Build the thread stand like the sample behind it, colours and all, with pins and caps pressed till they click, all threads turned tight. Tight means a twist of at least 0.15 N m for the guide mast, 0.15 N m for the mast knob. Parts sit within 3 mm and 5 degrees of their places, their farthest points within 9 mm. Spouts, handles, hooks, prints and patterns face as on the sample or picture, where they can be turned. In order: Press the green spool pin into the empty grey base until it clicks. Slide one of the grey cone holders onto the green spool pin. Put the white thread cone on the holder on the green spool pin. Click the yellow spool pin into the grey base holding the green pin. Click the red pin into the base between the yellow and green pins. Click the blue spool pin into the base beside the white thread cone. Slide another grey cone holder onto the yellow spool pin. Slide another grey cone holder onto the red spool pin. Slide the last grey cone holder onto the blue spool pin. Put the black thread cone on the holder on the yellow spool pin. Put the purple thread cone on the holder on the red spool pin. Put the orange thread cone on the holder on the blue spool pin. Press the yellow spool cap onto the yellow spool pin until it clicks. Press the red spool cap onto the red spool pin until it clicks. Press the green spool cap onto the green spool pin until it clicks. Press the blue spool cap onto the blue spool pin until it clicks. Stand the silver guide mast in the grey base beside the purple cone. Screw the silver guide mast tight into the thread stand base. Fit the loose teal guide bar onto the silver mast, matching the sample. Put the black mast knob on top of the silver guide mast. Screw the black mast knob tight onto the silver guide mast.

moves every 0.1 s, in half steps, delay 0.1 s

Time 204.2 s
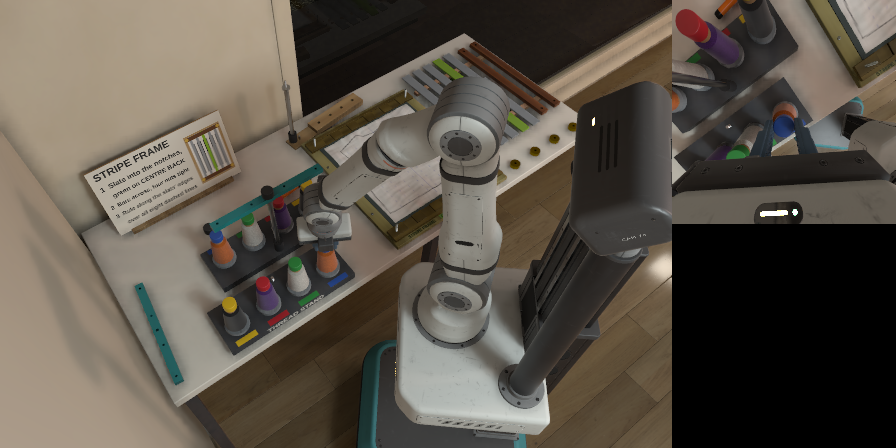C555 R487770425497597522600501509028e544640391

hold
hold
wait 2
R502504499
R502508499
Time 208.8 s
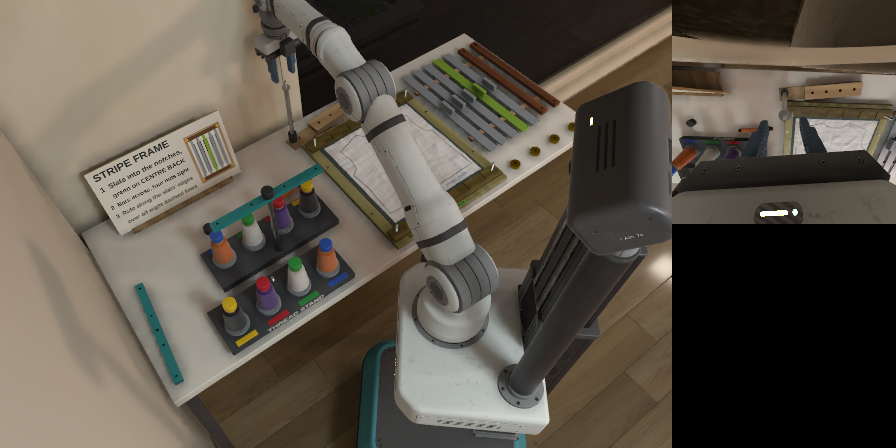C555 R461739536500600500573500568043e511684457

R500500500
hold
hold
R502508499
R503518497
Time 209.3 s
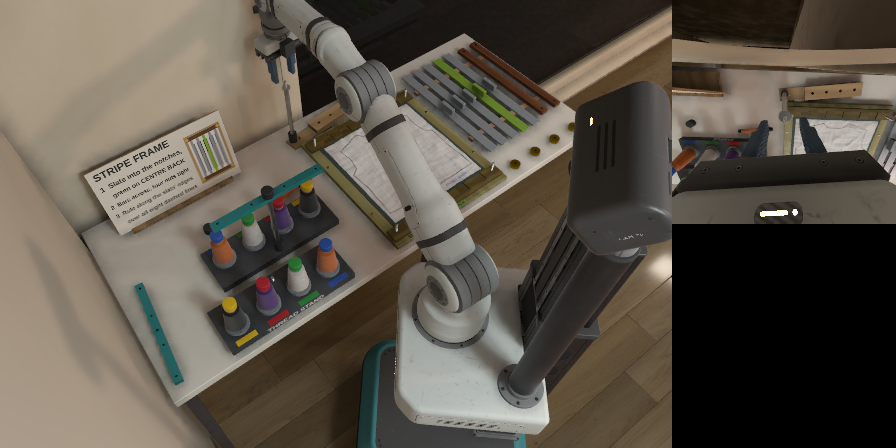C555 R461740536500600500573500568043e511684457

R503530497
R502536499
R500540500
R500538500
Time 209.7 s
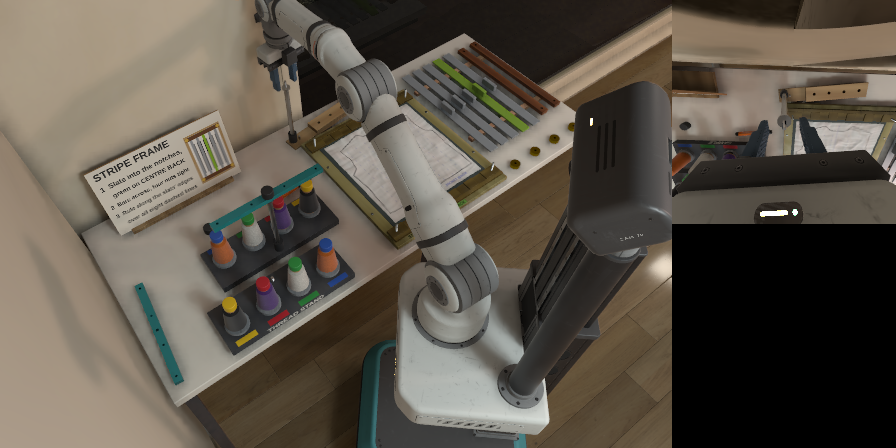C555 R461747535500600500573500568043e511683457

R500528500
R500518500
hold
hold
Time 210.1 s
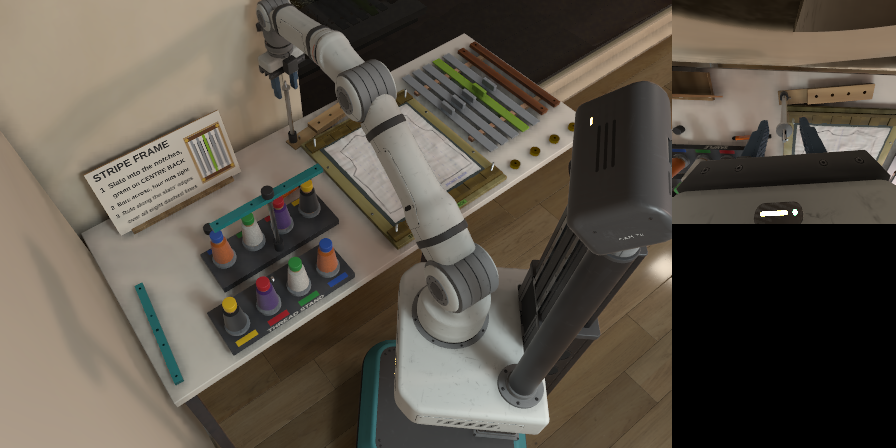C555 R461752535500600500573500568043e511684457

R500500500500500500460
R502500499500500500460
R502500499500500500460
R500498500500500500466
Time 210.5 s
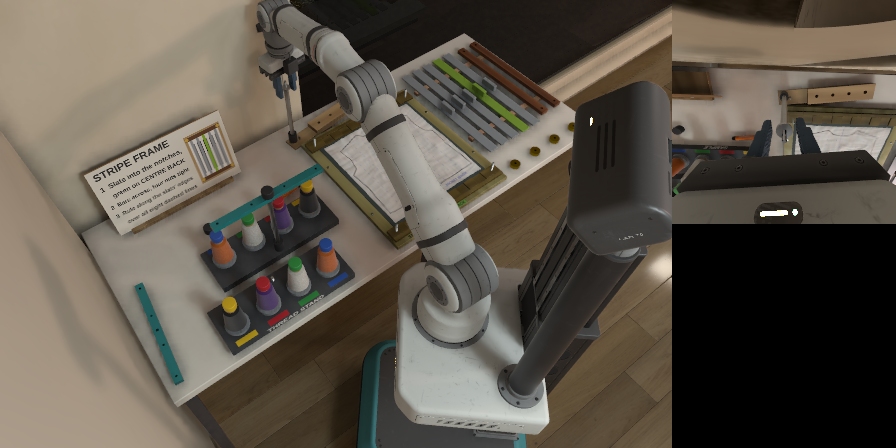C555 R462753535500600500573500568029e511684457

hold
hold
R500496500
R500486500
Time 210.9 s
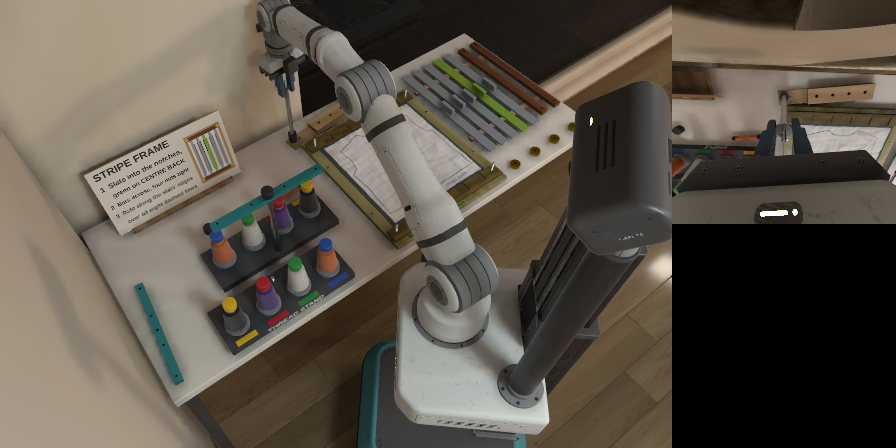C555 R461752535500600500573500568021e511684457

R500474500
R502464499
R501460498
R505464482
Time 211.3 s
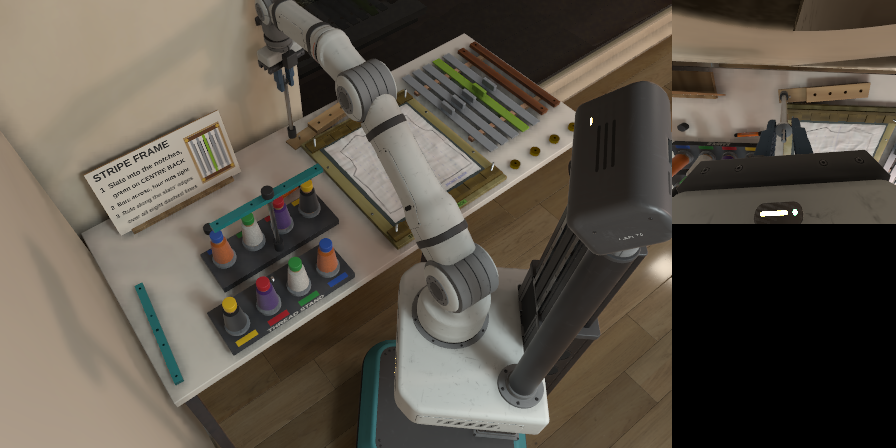C555 R462747535500600500573500568021e511684457

R509464464
R517452443
R522440431
R528432423
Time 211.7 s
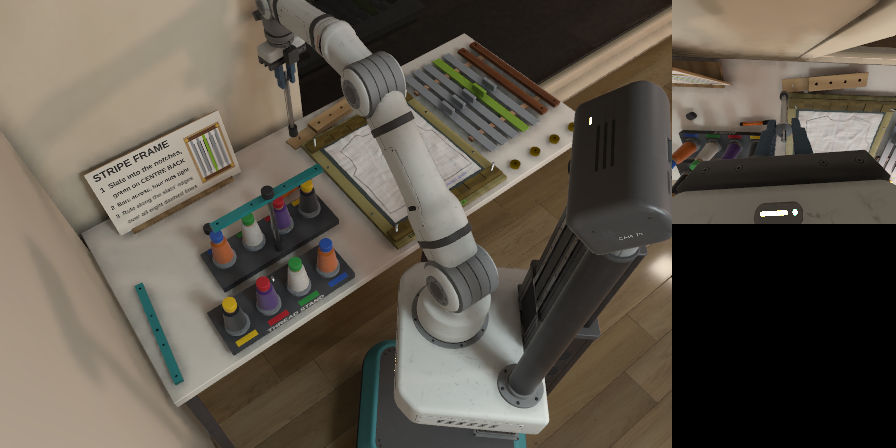C555 R465736524500600500573500568021e516670447

R530428421500500500500
R530426423
R531426425
R533426424
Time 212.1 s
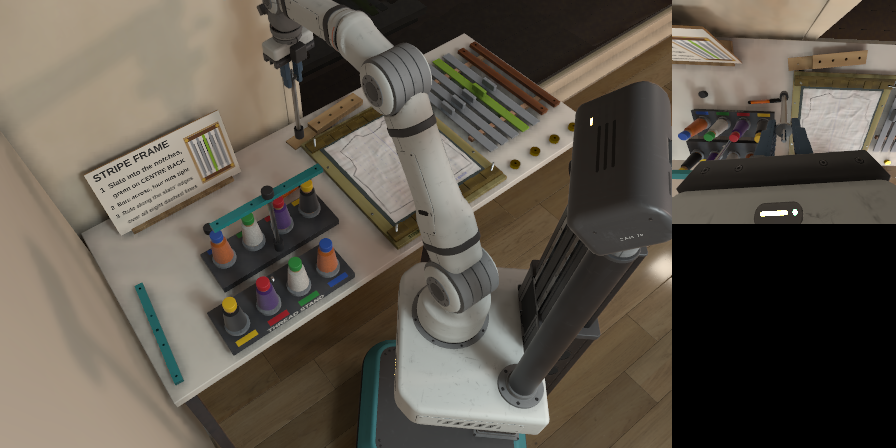C555 R471720507500600500573500568021e525655431

R532426422
R532428422
R530430423
R529432419
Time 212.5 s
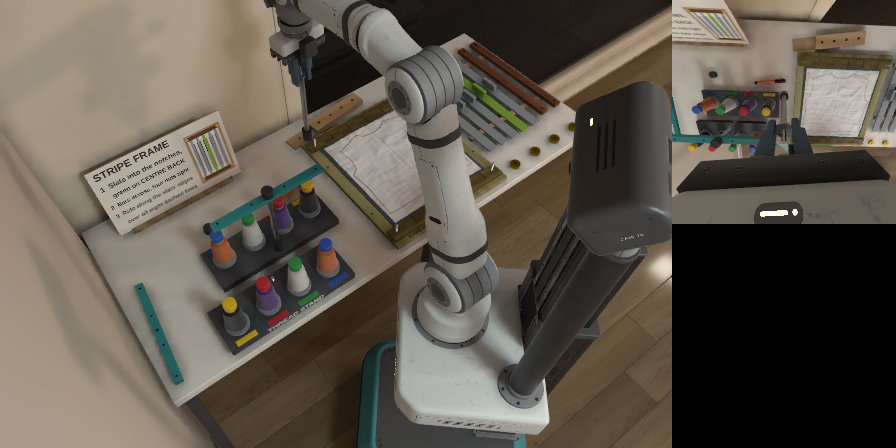C555 R478704490500600500573500568021e534646415

R528434415
R525442410
R522450407
R514462401
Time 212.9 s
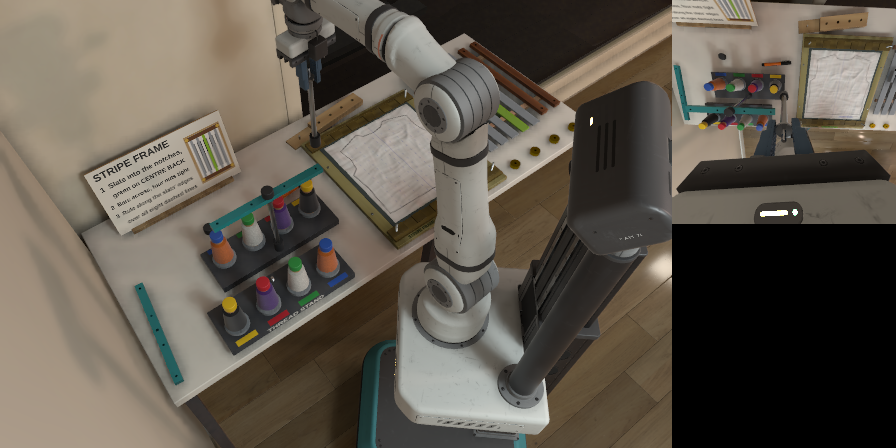C555 R484692471500600500573500568021e544641400

R504474397
R489494395
R477512396
R465532406
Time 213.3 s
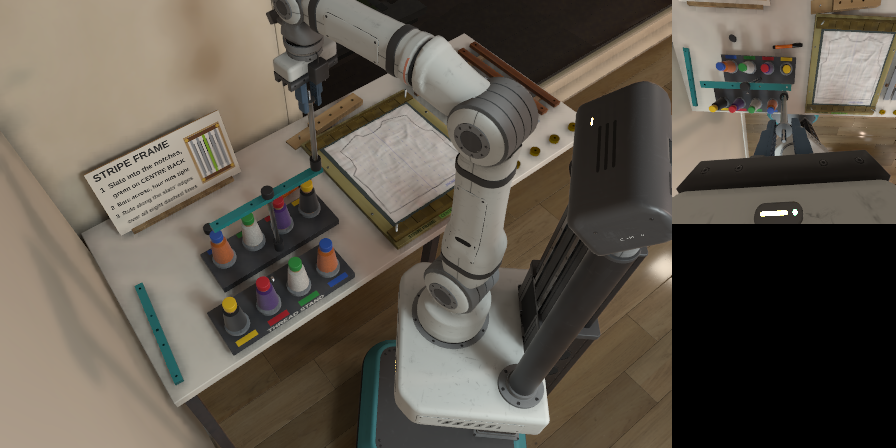C555 R482690448500600500573500568021e554640388

R455546415
R448560425
R446568434
R444576443
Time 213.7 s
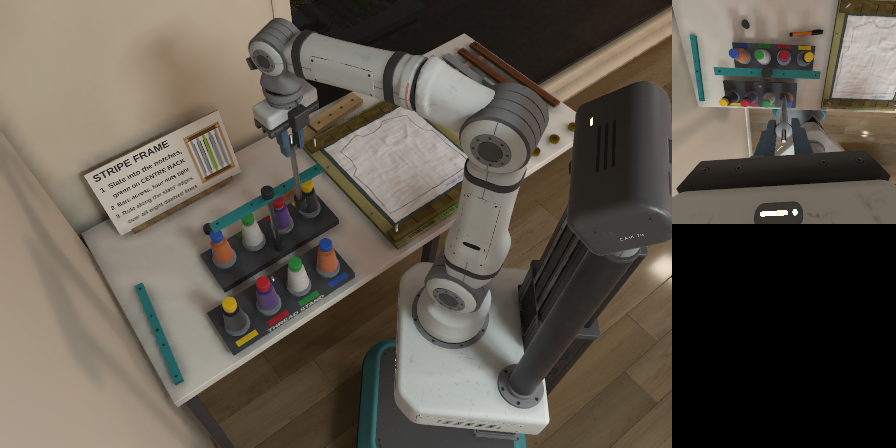C555 R472702431500600500573500568021e554640387

R444582449
R444586457500500500500
R448590463
R454594469
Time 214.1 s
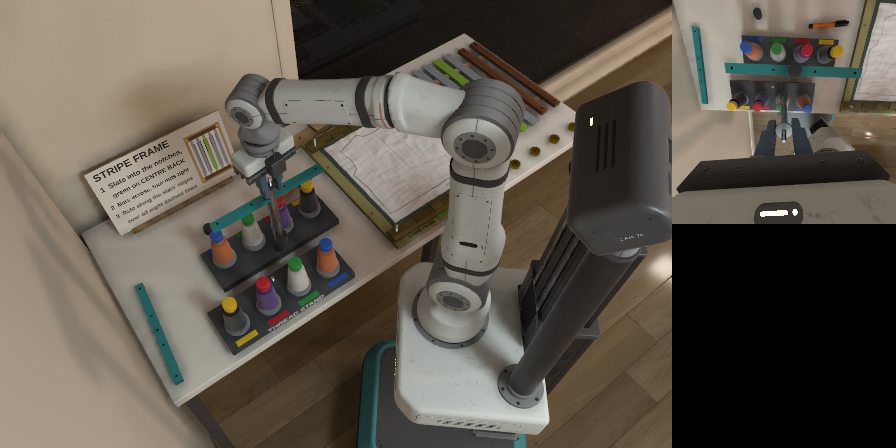C555 R461721421500600500573500568021e546640390

R462594475
R473586485
R485572492
R495548495
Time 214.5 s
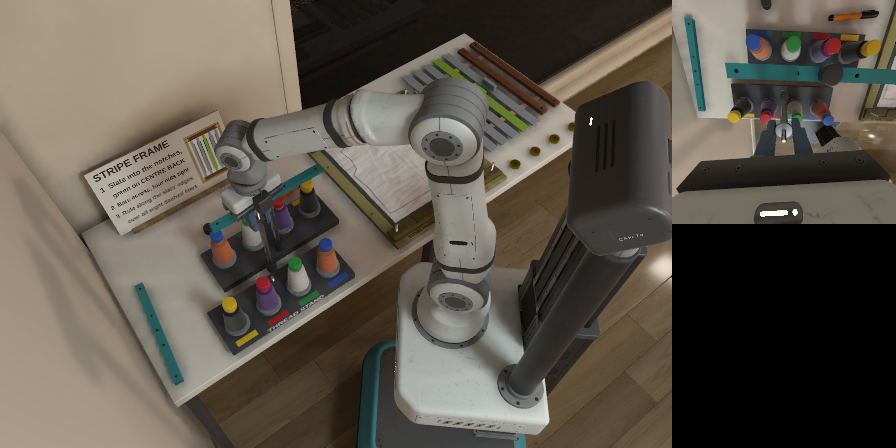C555 R455738417500600500573500568021e537641392

R498528499
R500512500
hold
hold
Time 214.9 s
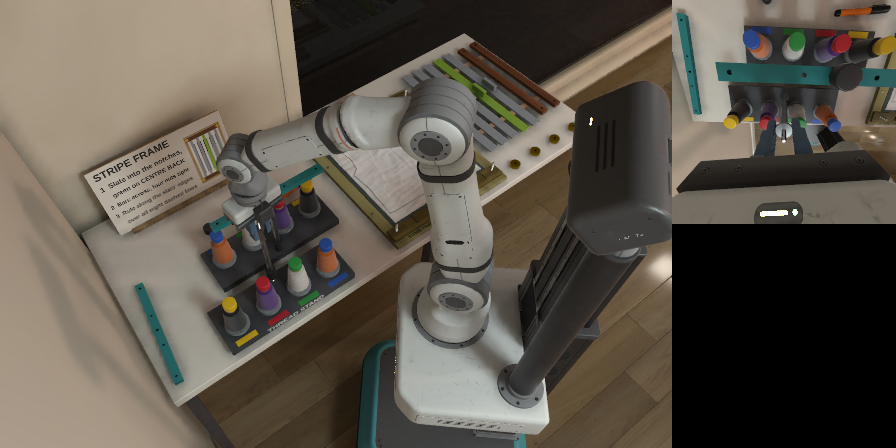C555 R455744417500600500573500568021e534642393

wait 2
R500500500
R499504498
R498508499
R498508499
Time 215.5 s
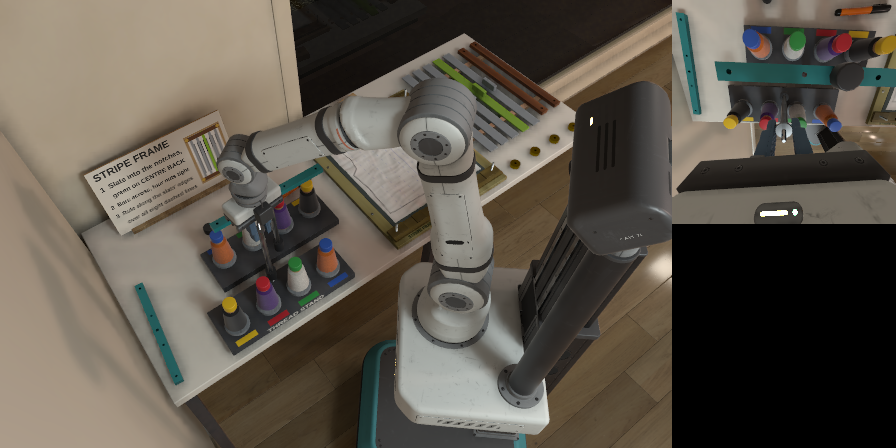C555 R454745417500600500573500568021e533642393

R500508500
R502510499
R500510500
R500510500
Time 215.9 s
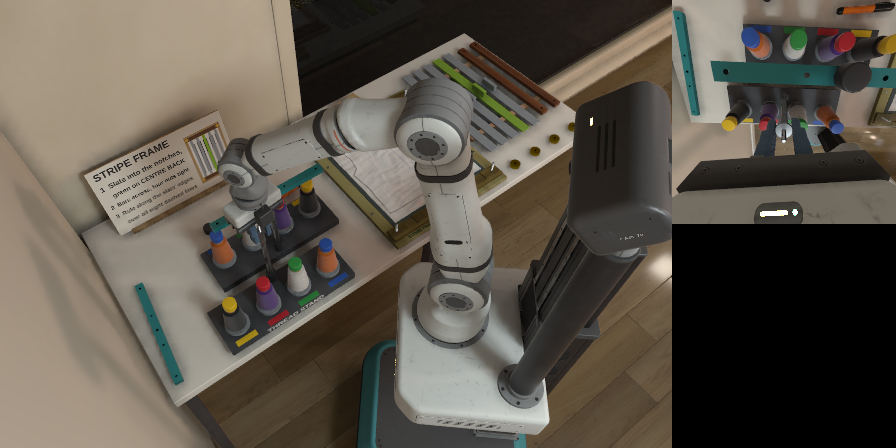C555 R454747417500600500573500568021e532643394

R500508500
R499498498
hold
hold
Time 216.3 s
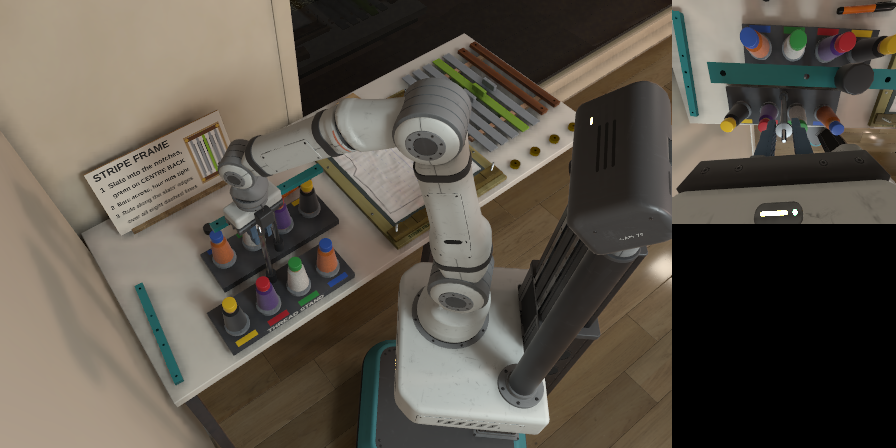C555 R454747417500600500573500568021e532643394

hold
hold
hold
R499500498
R499502498
hold
hold
R500500500
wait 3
R499500498500544500507
R499502498500586500500
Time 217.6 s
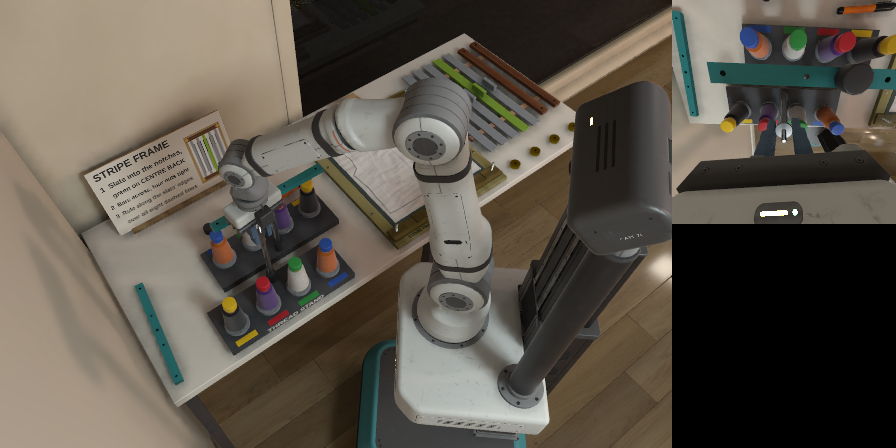C555 R454747417500600500576500565021e532643394

R499502498500602500500
R499502498500604500500
R499502498500604500500
R501502498500604500500
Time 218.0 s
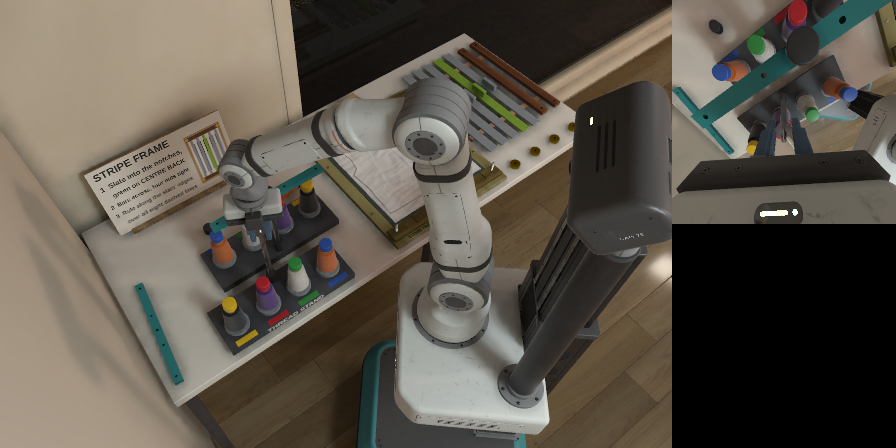C555 R454747417500600500600500494021e532643394

R501502498500606500500
R501502498500606500500
R501502498500604500500
R501502498502604499500
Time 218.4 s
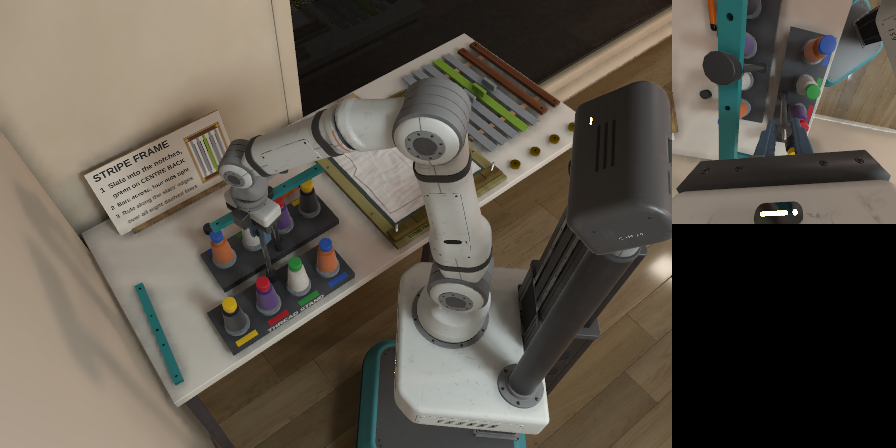C555 R454747417500600500566500425021e532643394

R501502498500604500500
R503502497500598500510
R503502497499562498507
R501502498499516498500
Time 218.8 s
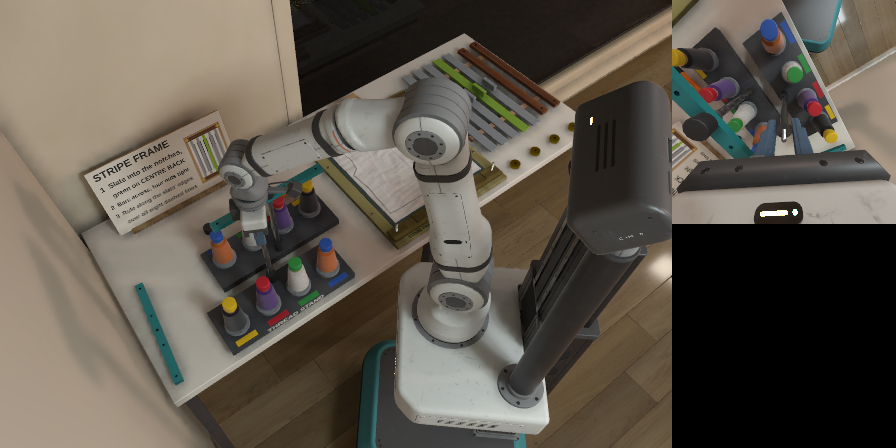C555 R454747417499600500505500400024e532643394

R500500500500460500500
R500500500500414500500
R500500500498394501500
R500500500498390501500
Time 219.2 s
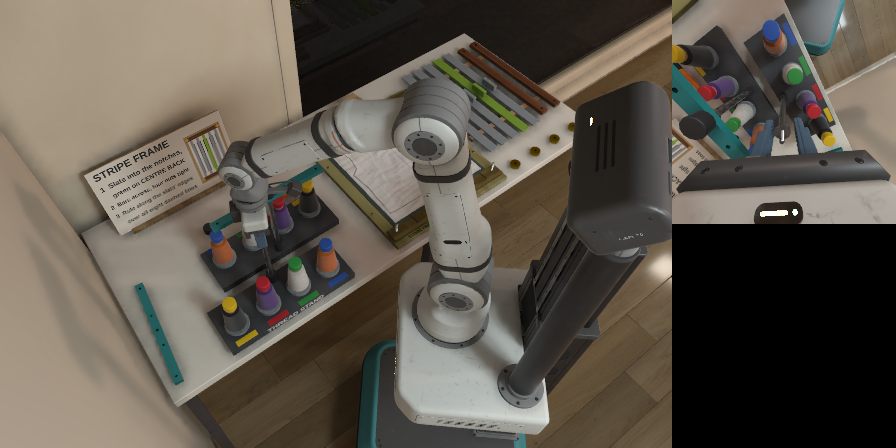C555 R454748417500600500537500407028e532643394

R500500500500390500500
R500498500500390500500
R500500500500390500500
R500500500498390501500
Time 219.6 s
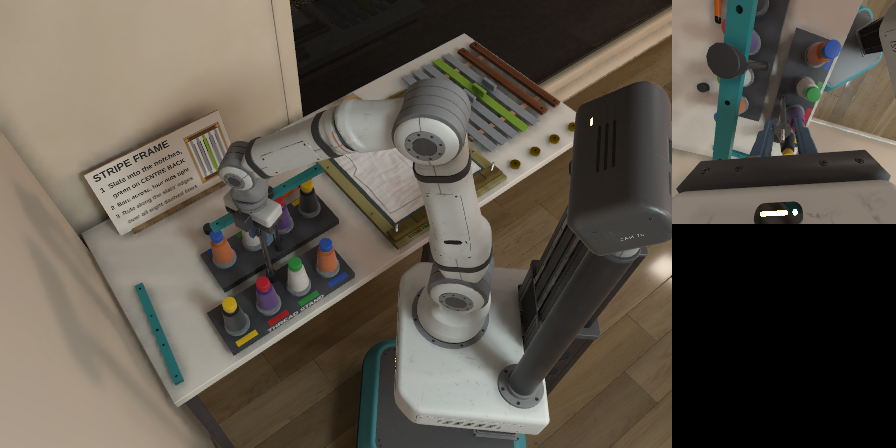C555 R454748417500600500594500465028e532643394

R500500500498390501500
R500500500500390500500
R500500500500390500500
R500498500500390500500
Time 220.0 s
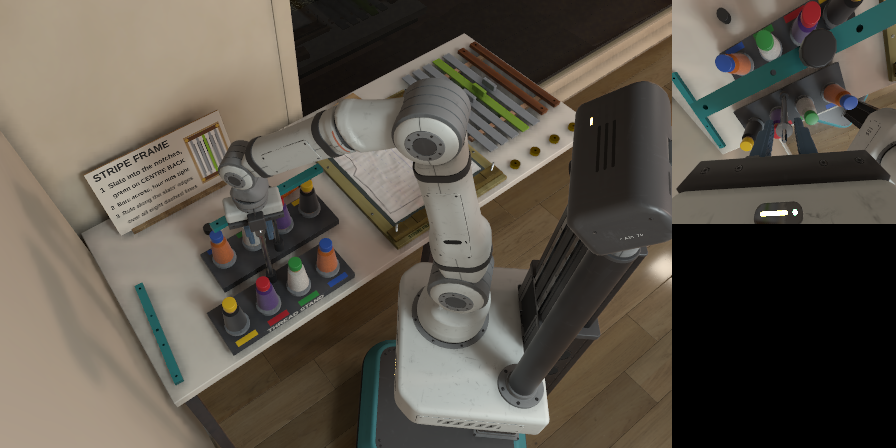C555 R454748417500600500593500536028e532643394

R500498500500392500500
R500500500500392500500
R502500499500390500500
R502500499500390500500
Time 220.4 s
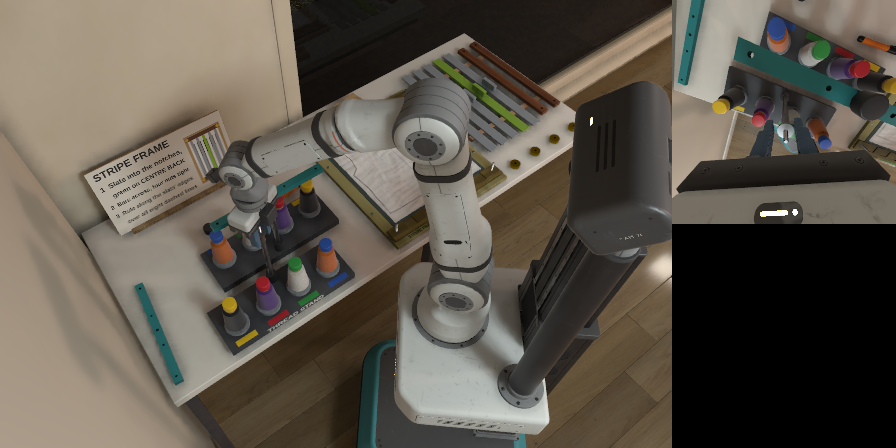C555 R454748417500600500537500593028e532643394

R500500500500390500500
R500500500500390500500
R500500500500390500500
R500500500500390500500
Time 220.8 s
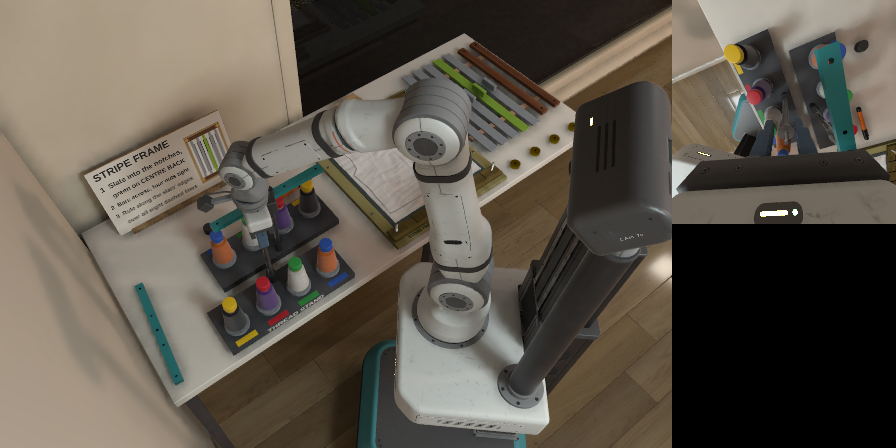C555 R454748417500600500447500585028e532643394

R500500500500390500500
R500500500500392500500
R500498500500392500500
R500498500500390500500
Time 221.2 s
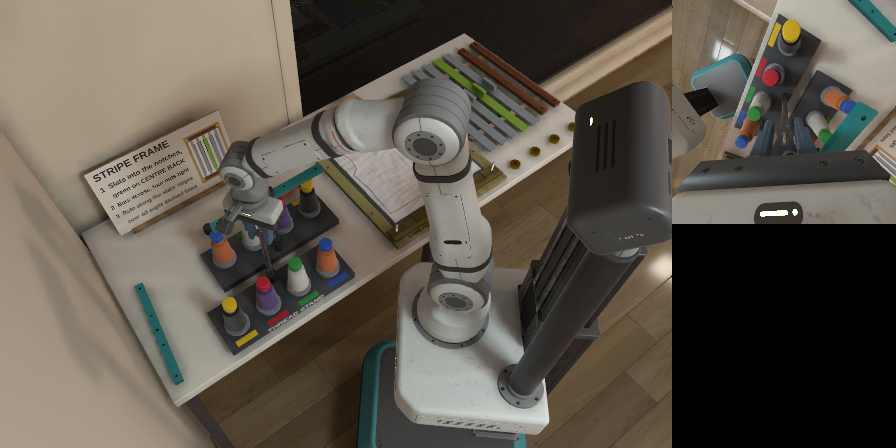C555 R454748417500600500402500519028e532643394

R500500500500390500500
R500500500500390500500
R500500500500390500500
R500500500500398500490
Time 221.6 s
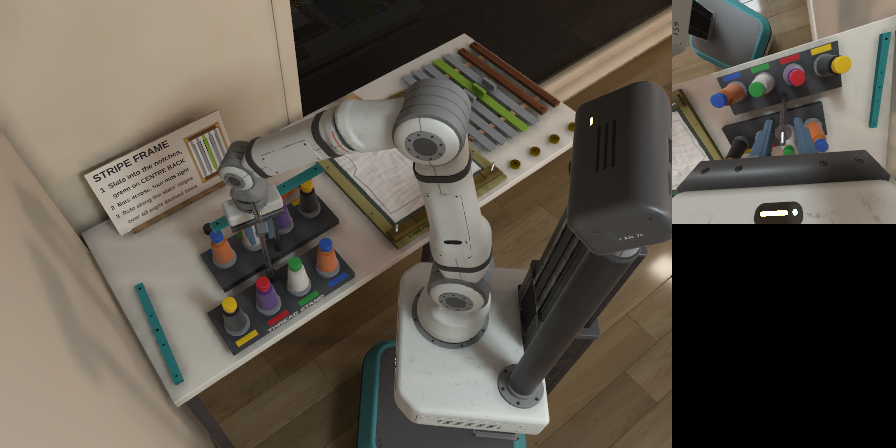C555 R454748417500600500420500440028e532643394

R500500500500436500500
R500500500500484500500
R500500500500540500500
R499500496500586500500
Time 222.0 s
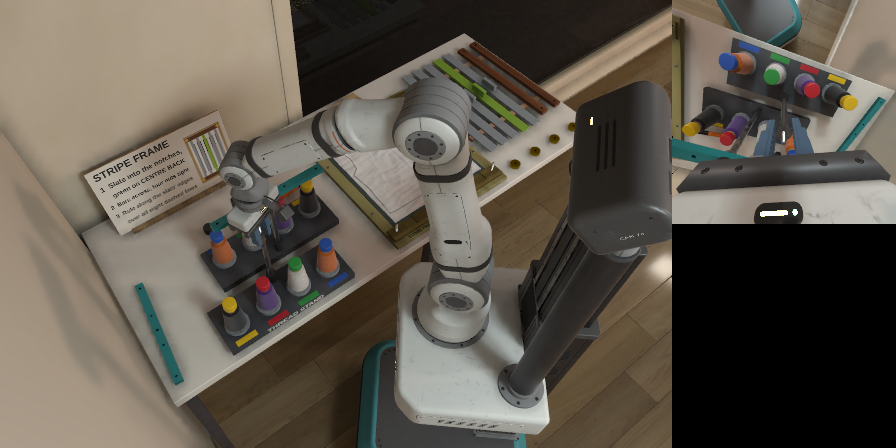C555 R454748417500600500444500417021e532643394

R499500498500608500500
R499500498500612500497
R499500498500612500497
R499500498500610500497
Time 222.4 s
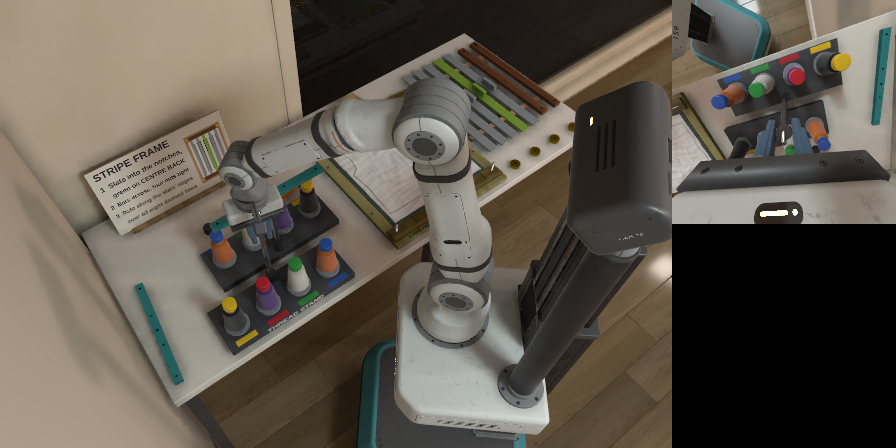C555 R454748417500600500402500481021e532643394

R499500498500610500497
R502500499500610500497
R502500499500610500497
R501500498500610500500
